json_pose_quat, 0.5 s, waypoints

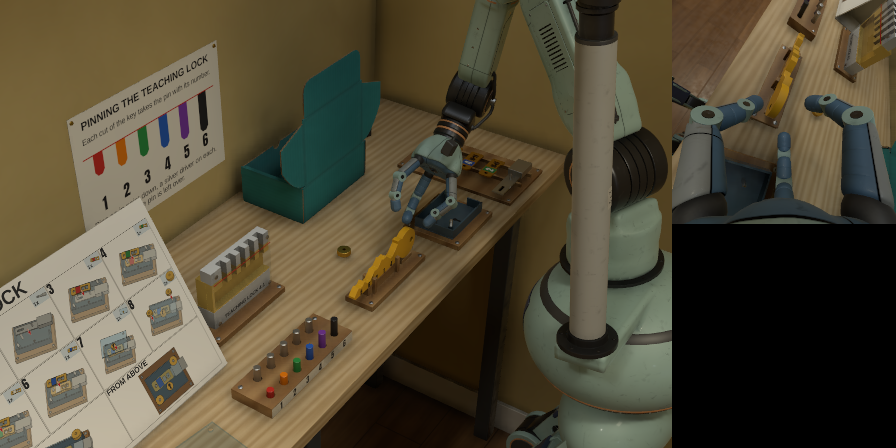R 309 54 87, -1 77 -63, 100 1 0, 54, tips 0 -35 147, 30 18 147, -30 18 147. Base. Camera -445 1345 1101, 48 -67 -57, -81 -58 0
{"arm": {"position": [0.309, 0.054, 0.087], "rotation": [0.304, -0.634, -0.643, -0.303], "gripper": 0.054, "thumb": [0.000, -0.035, 0.147], "index": [0.030, 0.018, 0.147], "middle": [-0.030, 0.018, 0.147]}, "base": [0.000, 0.000, 0.000]}

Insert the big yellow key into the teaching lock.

{"arm": {"position": [0.306, 0.089, 0.058], "rotation": [0.308, -0.636, -0.641, -0.300], "gripper": 0.025, "thumb": [0.000, -0.020, 0.144], "index": [0.014, 0.008, 0.142], "middle": [-0.014, 0.008, 0.142]}}
